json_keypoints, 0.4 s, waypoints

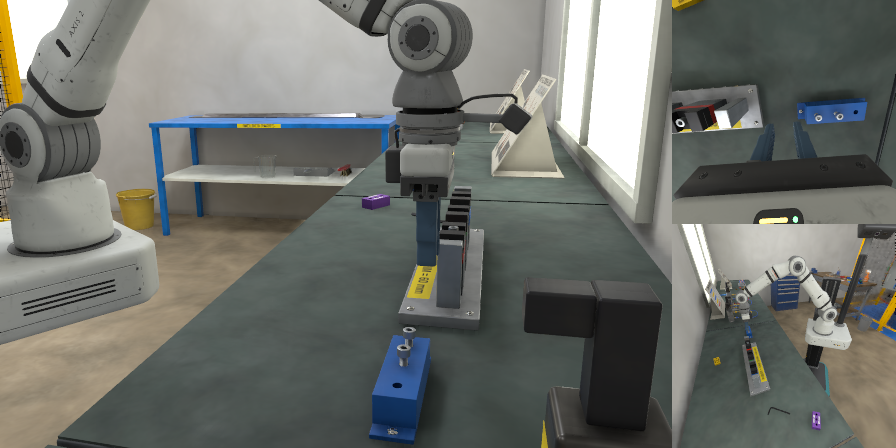R 284 -554 120, 2 0 -100, -82 -57 -1, 27. Base. Camera -192 -951 323, 63 73 -27, 75 -66 -2
{"arm": {"points": [282.3, -554.4, 240.2, 303.3, -541.1, 120.5, 264.9, -567.5, 119.9]}, "base": [0.0, 0.0, 0.000]}

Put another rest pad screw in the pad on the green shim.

{"arm": {"points": [193.0, -601.7, 209.8, 213.6, -588.8, 90.0, 175.2, -615.3, 89.6]}, "base": [-0.1, 0.0, 0.000]}
